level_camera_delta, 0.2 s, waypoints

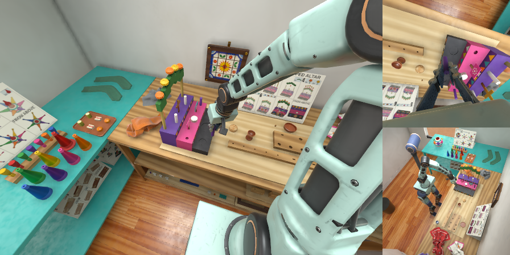R 108 552 430, -5 96 27, -98 1 -21, 15. Base. Camera 751, 0 79 62, 100 0 0

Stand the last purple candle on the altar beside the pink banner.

R446501504500491501485 B500500500
